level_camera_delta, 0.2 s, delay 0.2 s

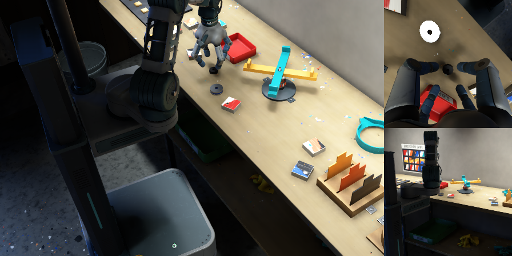R -17 1080 1404, 1 100 1, -44 0 90, 63, tips 0 -41 157, 41 0 157, 0 41 157, -41 0 157. Base. Camera 1961, -6 71 70, 100 9 0

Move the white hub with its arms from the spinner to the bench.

R538418478500500500501t500499500i501500500m500502500r499500500 B500500500
